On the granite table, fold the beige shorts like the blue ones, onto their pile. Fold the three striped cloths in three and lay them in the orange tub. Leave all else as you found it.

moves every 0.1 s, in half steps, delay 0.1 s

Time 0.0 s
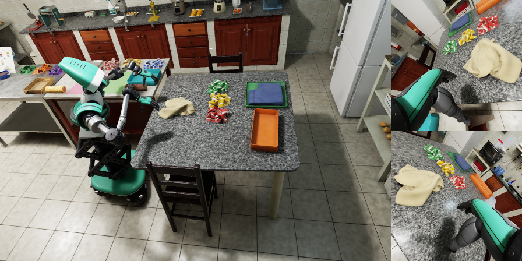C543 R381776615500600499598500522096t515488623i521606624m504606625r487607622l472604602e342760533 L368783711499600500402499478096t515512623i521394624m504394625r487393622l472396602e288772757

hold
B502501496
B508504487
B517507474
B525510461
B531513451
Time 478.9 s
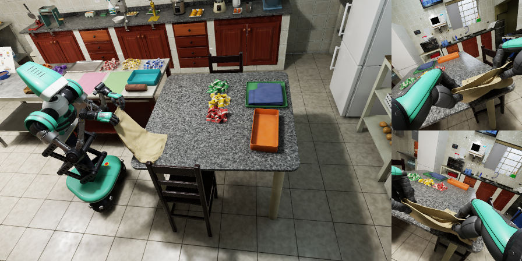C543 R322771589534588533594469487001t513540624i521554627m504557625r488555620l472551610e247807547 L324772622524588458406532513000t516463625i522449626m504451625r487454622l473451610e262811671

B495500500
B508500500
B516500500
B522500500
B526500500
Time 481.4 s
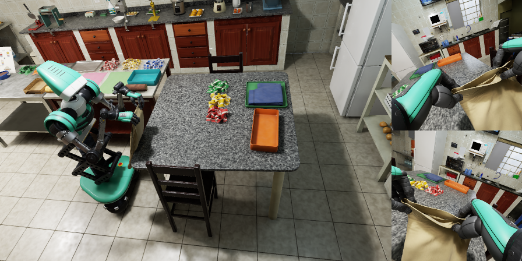C543 R362772584533588533594469487001t513540624i521554627m504557625r488552620l472551610e284808543 L364772617524588459406531512000t516463625i522449626m504451625r487454622l473451610e298812666

hold
hold
hold
hold
R498494499 L498494499
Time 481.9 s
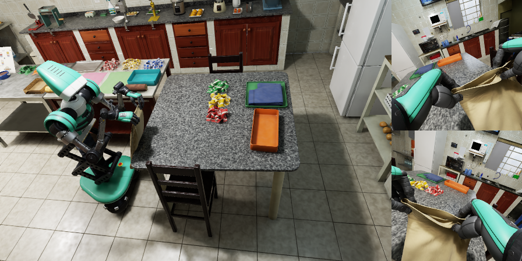C543 R362772584533588533594469487001t513540624i521554627m504557625r488552620l472551610e284808543 L364772617524588459406531512000t516463625i522449626m504451625r487454622l473451610e298812666

R497484501e497486501 L497484501e497486501
R497472501e493472502 L497472501e492472504
R497460501501500498500e489460502 L497462501e488460504
R496456501e486456504 L496458501501500498500e487456506
R498450499e490448503 L497450501e490448505
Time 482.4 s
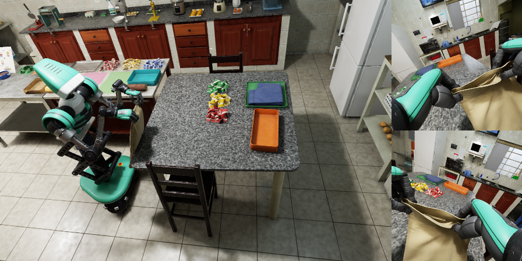C543 R362766584534588534594469487001t513540624i521554627m504557625r488552620l472551610e284803543 L364766617524588458406532512000t516463625i522449626m504451625r487454622l473451610e298806666

R498444499e494442504 L500444500e495442502
R500446500e495444502 L500446500e494444500
R500452500e491448501 L498452499e490448503
R498456499498500499500e489452502 L497458501e488452504
R498456499e489452502 L499456502e488452504
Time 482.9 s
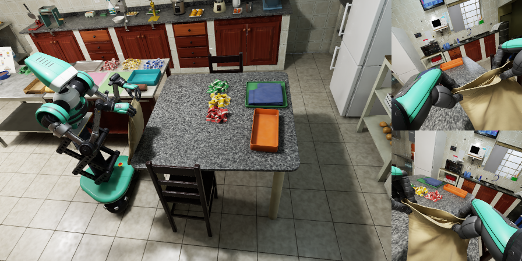C543 R362753584534588534594469487001t513540624i521554627m504557625r488552620l472551610e282789544 L363753617525588459406532512000t516463625i522449626m504451625r487454622l473451610e296792667

R500456500e491450501 L499456502e490450503
R500458500e489452500 L500458500e490452503
R500456500e491452501 L500458500e490452503
R498456499e491452501 L500456500e490452503
R498454499e493452502 L499454502e492452504
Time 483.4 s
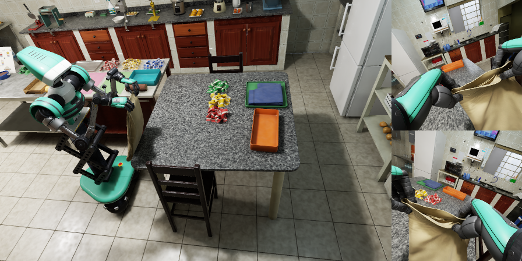C543 R362741584534588533594468487001t513540624i521554627m504557625r488552620l472551610e279776544 L364741617525588459406532512000t516463625i522449626m504451625r487454622l473451610e293780668

R500458500e493454502 L499458502e492454504
R500460500e493454502 L500460500e490456503
R501458498e493454502 L500460500e491454501
R501456498e495452502 L500456500e493452502
R500454500e496452501 L500456500e495452502
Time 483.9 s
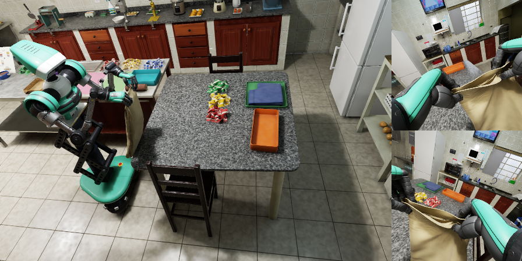C543 R362730584534588533594468487001t513540624i521554627m504557625r488552620l472551610e277764545 L364731617525588459406532512000t516463625i522449626m504451625r487454622l473451610e291768668

R498456499e496452501 L500456500499500502500e495454502
R498458499e496454501 L499458502e495454502
R500460500e493456502 L499460502e493456502
R500458500e495454502 L500458500e495456502
R500458500499500502500e496454501 L500458500e495456502
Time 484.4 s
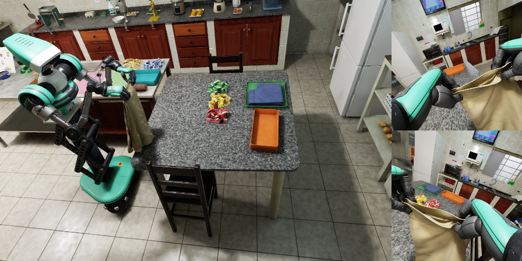C543 R362720584534588533594468487001t513540624i521554627m504557625r488552620l472551610e276752545 L364720617524588459406531512000t516463625i522449626m504451625r487454622l473451610e290756669

R500458500e497454501 L500458500e495456502
R500460500e496456501 L499462502e495458502
R498464499e493460502 L499464502e492460504
R498472499500500500500e489466500 L500472500e490466505
R498480499e493478502 L500480500e494476504
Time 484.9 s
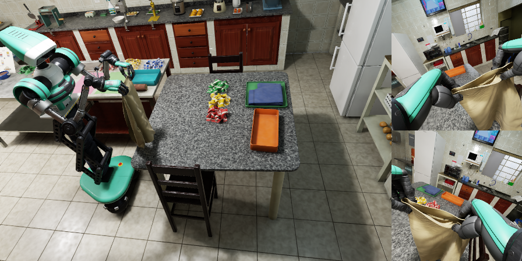C543 R362710584533588533594469487001t513540624i521554627m504557625r488552620l472551610e274741546 L364710617524588458406531512000t516463625i522449626m504451625r487454622l473451610e289744669

hold
R500498500
hold
hold
hold
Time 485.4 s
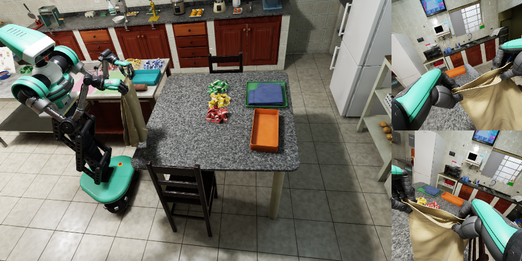C543 R362709584533588533594469487001t513540624i521554627m504557625r488552620l472551610e273738546 L364709617524588459406531512000t516463625i522449626m504451625r487454622l473451610e288741670

hold
hold
hold
hold
hold
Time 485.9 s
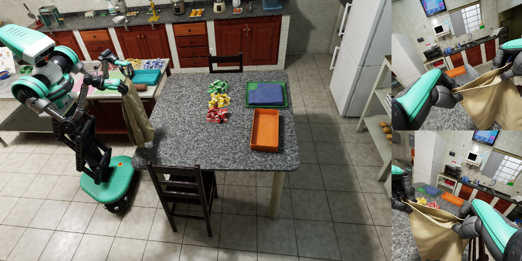C543 R362709584533588533594469487001t513540624i521554627m504557625r488552620l472551610e273738546 L364709617524588458406531512000t516463625i522449626m504451625r487454622l473451610e288741670

hold
hold
hold
hold
hold
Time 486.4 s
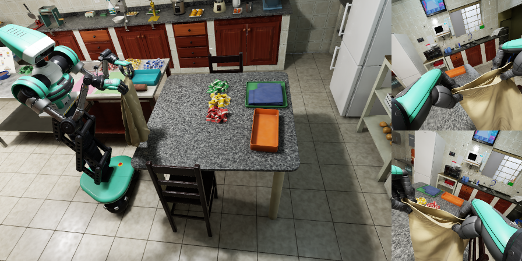C543 R362709584533588533594469487001t513540624i521554627m504557625r488552620l472551610e273738546 L364708617524588458406531512000t516463625i522449626m504451625r487454622l473451610e288741670

hold
hold
hold
hold
hold
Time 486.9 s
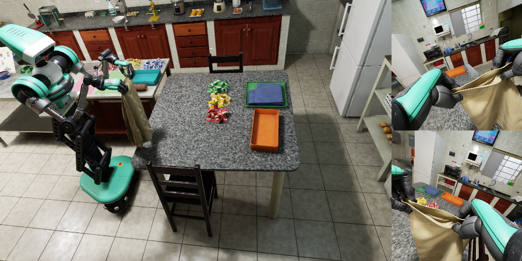C543 R362709584533588533594469487001t513540624i521554627m504557625r488552620l472551610e274738546 L364708617524588458406531512000t516463625i522449626m504451625r487454622l473451610e288741670

hold
hold
hold
hold
hold
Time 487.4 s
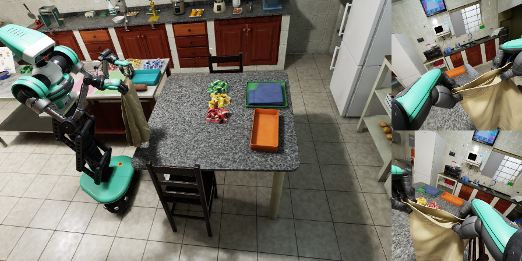C543 R362709584533588533594469487001t513540624i521554627m504557625r488552620l472551610e274738546 L364708617524588458406531512000t516463625i522449626m504451625r487454622l473451610e288741670

hold
hold
hold
hold
hold
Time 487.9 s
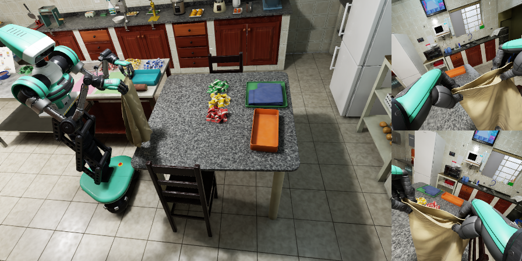C543 R362708584533588533594469487001t513540624i521554627m504557625r488552620l472551610e274738546 L364708617524588458406531512000t516463625i522449626m504451625r487454622l473451610e288741670

hold
hold
hold
hold
hold
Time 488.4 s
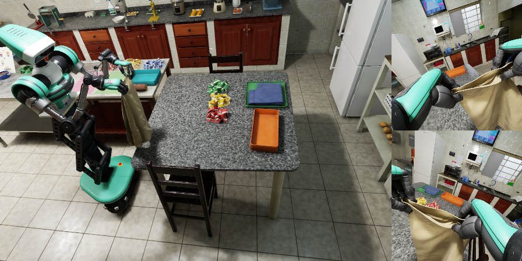C543 R362708584533588533594469487001t513540624i521554627m504557625r488552620l472551610e274738546 L364708617524588458406531512000t516463625i522449626m504451625r487454622l473451610e288741670

hold
hold
hold
hold
hold
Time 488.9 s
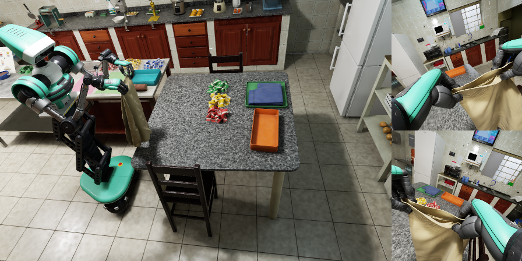C543 R362708584533588533594469487001t513540624i521554627m504557625r488552620l472551610e274738546 L364708617524588458406531512000t516463625i522449626m504451625r487454622l473451610e288741670

hold
hold
hold
hold
hold
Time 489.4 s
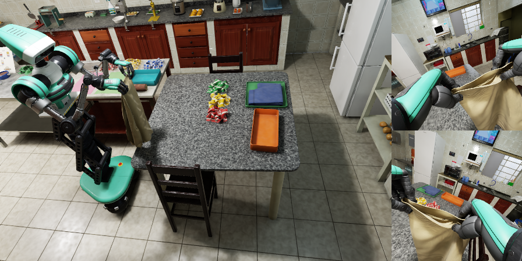C543 R362708584533588533594469487001t513540624i521554627m504557625r488552620l472551610e274738546 L364708617524588458406531512000t516463625i522449626m504451625r487454622l473451610e288741670

hold
hold
hold
hold
hold
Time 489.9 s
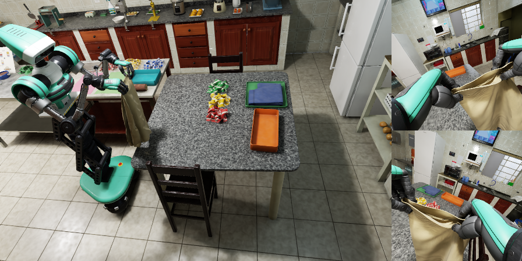C543 R362708584533588533594469487001t513540624i521554627m504557625r488552620l472551610e274738546 L364708617524588458406531512000t516463625i522449626m504451625r487454622l473451610e288741670

hold
hold
hold
hold
hold
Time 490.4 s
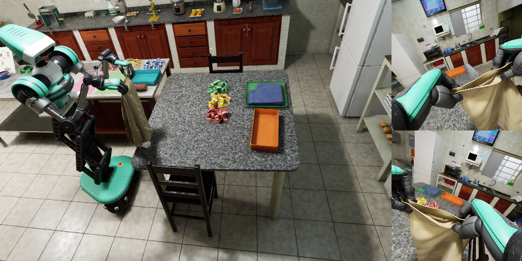C543 R362708584533588533594469487001t513540624i521554627m504557625r488552620l472551610e274738546 L364708617524588458406531512000t516463625i522449626m504451625r487454622l473451610e288741670

hold
hold
hold
hold
hold
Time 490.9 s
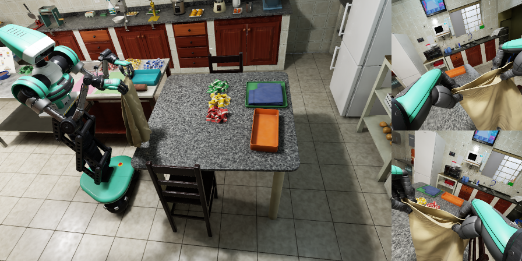C543 R362708584533588533594469487001t513540624i521554627m504557625r488552620l472551610e274738546 L364708617524588458406531512000t516463625i522449626m504451625r487454622l473451610e288741670

hold
hold
hold
hold
hold
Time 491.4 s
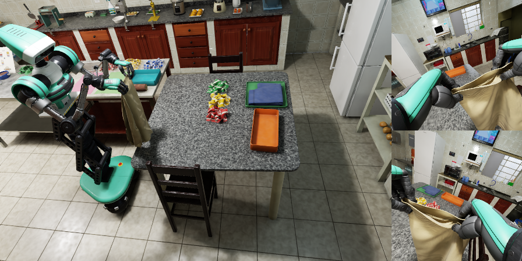C543 R362708584533588533594469487001t513540624i521554627m504557625r488552620l472551610e274738546 L364708617524588458406531512000t516463625i522449626m504451625r487454622l473451610e288741670

R510498497503498503500e506492494 L507496498503500503500e513488505
R518496496505496504500e512482485 L520492497506500506500e528474510
R534496493508492507500e520472480 L534486493509500510500e544456514
R544496490509490510500e526468488 L546484491511500510500e550444516
R549498488511488510500 L550484490511500510500e552436516
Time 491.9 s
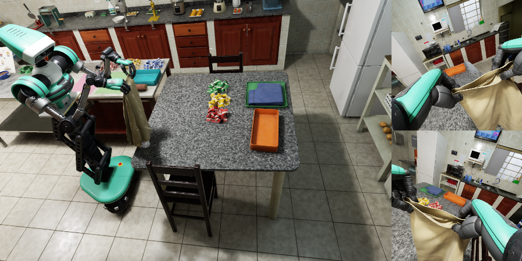C543 R367708583528588538596473490001t513540624i521554627m504557625r488552620l472551610e276735544 L369707616519591463404526514000t516463625i522449626m504451625r487454622l473451610e293736671

R550496490511488510500 L550484492511500510500e548432513
R550498492511490510500e529460497 L550484492512500513500e543430509
R550498492511490510500e527454489 L550484492513500511500e539426503
R548498490509490510500e528454493 L550484492512500508500e534428501
R550498490510490508500e528456504 L550486490510498508500e529430497
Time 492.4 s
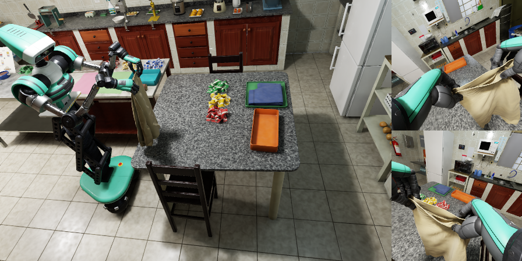C543 R380708581515586549599484497001t513540624i521554627m504557625r488552620l472551610e283725543 L382704614510596474402514516000t516463625i522449626m504451625r487454622l473451610e305719674

R550500492509490505500e527454503 L550488490510498508500e525430490
R551500493507490505500e526446499 L550486490510498508500e517430476
R551500493507490505500e525438501 L550488490509498505500e514434467
R550500492507490505500e527432508 L548488490509498505500
R539500491507492505500e522440514 L539492491507500505500
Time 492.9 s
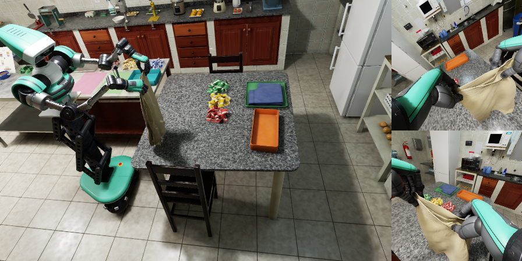C543 R393708580506582556599489506001t514540624i521554627m504557625r488552620l472551610e290712543 L395701612503598482401506515000t516463625i522449626m504451625r487454622l473451610e311701670

R528502493e517456512 L528494493506500502500
R515500499502498501500e507476511 L514496496504500501500
R504500499
hold
hold
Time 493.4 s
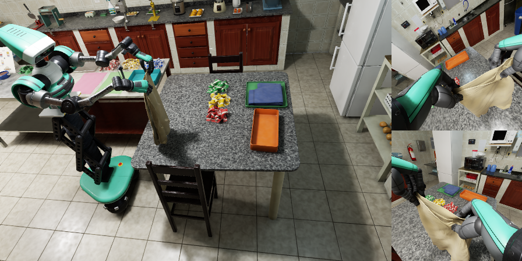C543 R398708579502581559599491509001t514540624i521554627m504557625r488552620l472551610e294702546 L400701611500599486401502515000t516463625i522449626m504451625r487454622l473451610e312691663

hold
B502500500
B506500500
B512500500
B517500499
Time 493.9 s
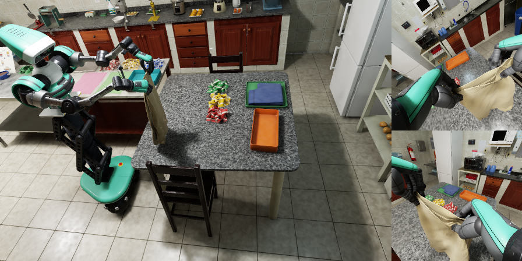C543 R399708579503581559599490509001t514540624i521554627m504557625r488552620l472551610e295702546 L401700611501599486401503515000t516463625i522449626m504451625r487454622l473451610e313691663

B522500499
L506502500 B526500499
B530499500
B532499499
B535500499
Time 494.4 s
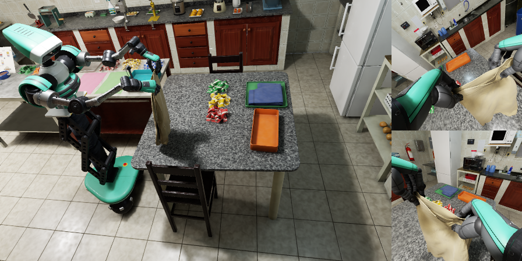C543 R412708577503581559599491508001t514540624i521554627m504557625r488552620l472551610e306702544 L414701609501599486401503515000t516463625i522449626m504451625r487454622l473451610e324691661

B536500499
B537500499
B537499499
B537500499
B535500499
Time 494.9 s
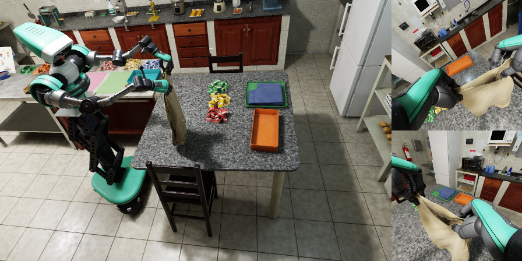C543 R431708573503581559599491508001t514540624i521554627m504557625r488552620l472551610e325702541 L433701605500599486401503516000t516463625i522449626m504451625r487454622l473451610e343691658

B533500499
B530499499
B526499499
B522500499
B518500500
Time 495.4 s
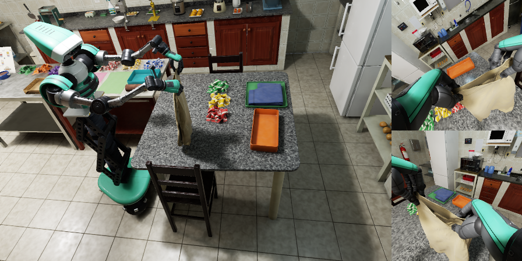C543 R447709570503581559599491508001t514540624i521554627m504557625r488552620l472551610e341702539 L449701602500599486401503516000t516463625i522449626m504451625r487454622l473451610e359691655

B513500500
B507500500
hold
hold
hold
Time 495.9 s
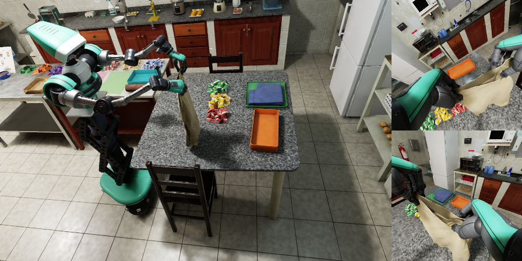C543 R451709569503581559599491508001t514540624i521554627m504557625r488552620l472551610e346702538 L454701601500599486401503516000t516463625i522449626m504451625r487454622l473451610e365691655

hold
hold
hold
hold
hold
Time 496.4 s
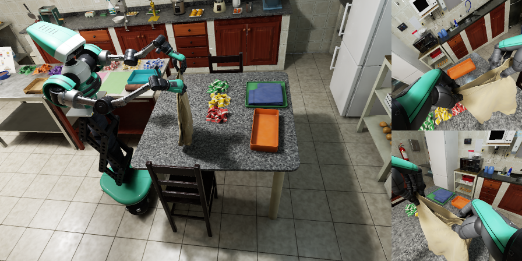C543 R451709569503581559599491507001t514540624i521554627m504557625r488552620l472551610e346702538 L453701601500599486401503516000t516463625i522449626m504451625r487454622l473451610e365691655

hold
hold
hold
hold
hold
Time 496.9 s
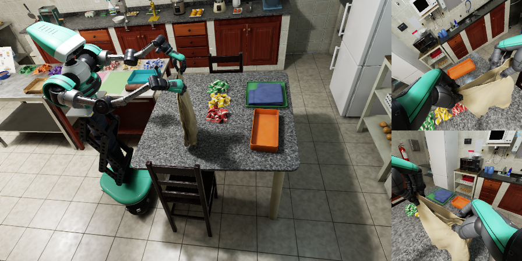C543 R451708569503581559599491507001t514540624i521554627m504557625r488552620l472551610e346702538 L453701601500599486401503516000t516463625i522449626m504451625r487454622l473451610e365691655

hold
hold
hold
hold
hold
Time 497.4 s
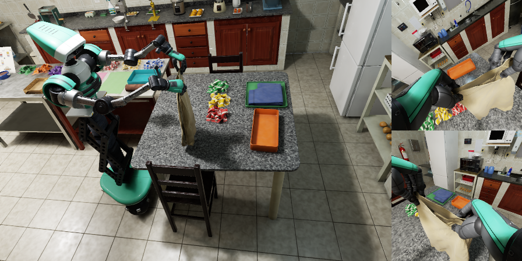C543 R451708569503581559599491507001t514540624i521554627m504557625r488552620l472551610e346702538 L453701601500599486401503516000t516463625i522449626m504451625r487454622l473451610e365691655

hold
hold
hold
hold
hold
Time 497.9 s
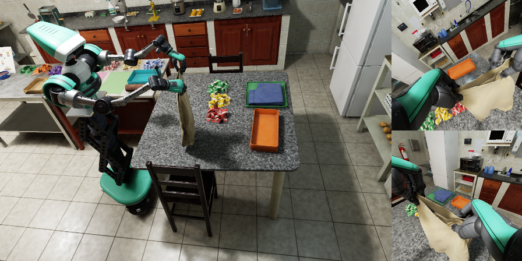C543 R451708569503581559599491507001t514540624i521554627m504557625r488552620l472551610e346702538 L453701601500599486401503516000t516463625i522449626m504451625r487454622l473451610e365691655

hold
hold
hold
hold
hold
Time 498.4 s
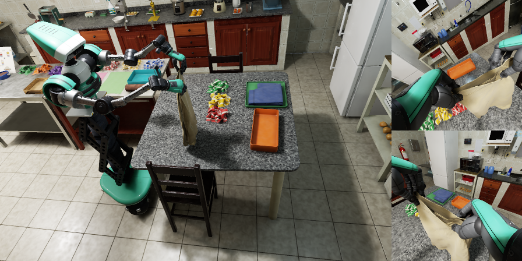C543 R451708569503581559599491507001t514540624i521554627m504557625r488552620l472551610e346702538 L453701601500599486401503516000t516463625i522449626m504451625r487454622l473451610e365691655

hold
hold
hold
hold
R497508503 L497508503
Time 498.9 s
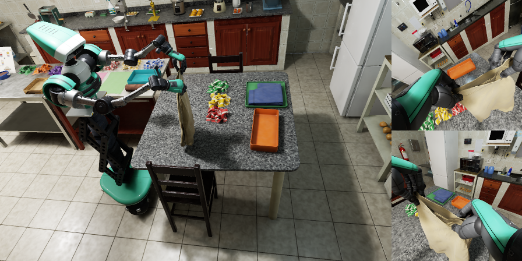C543 R451708569503581559599491507001t514540624i521554627m504557625r488552620l472551610e346702538 L453701601500599486401503516000t516463625i522449626m504451625r487454622l473451610e365691655

R494520504499502497500 L494522504499500497500
R489536507 L488536509498500495500
R485542507498504495500 L485544512496500494500
R480546510496504494500 L479550512496500494500
R475544510496504494500 L476548513496502494500
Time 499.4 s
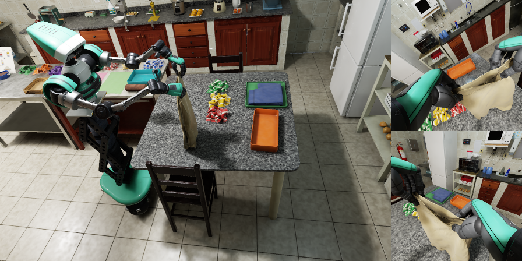C543 R449716571507581558599488505001t514540624i521554627m504557625r488552620l472551610e344710536 L451709603504599484401507516000t516463625i522449626m504451625r487454622l473451610e364700659

R471540511497504497500 L474546514496502494500e486554546
R469540510497504497500 L471544515493502495500
R468538512497502497500 L467544514495502496500
R468538512495502496500 L467544514495502496500
R468538512495504496500 L470544513495500496500
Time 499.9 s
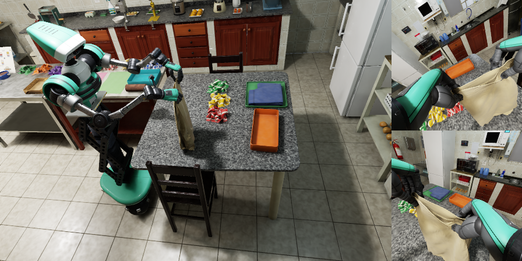C543 R441727574512583555599484503001t514540624i521554627m504557625r488552620l472551610e336723533 L444721606509597479402513517000t516463625i522449626m504451625r487454622l473451610e360715670

R469540510498504495500 L472546513495500496500
R471540511498504495500 L472546513495500496500
R471540511495504496500 L472546513495502496500
R471540511495504496500 L472546513493502495500
R471540511495504496500 L472546513493502495500
